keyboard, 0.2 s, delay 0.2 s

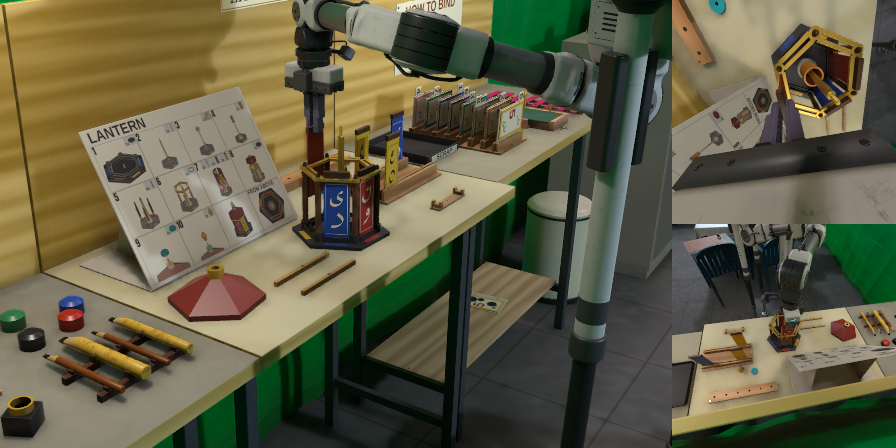R -42 461 1643, 0 100 0, 80 0 -60, 7. Base. Camera 677, 0 38 93, 100 0 0

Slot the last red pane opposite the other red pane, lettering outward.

> f11 x7
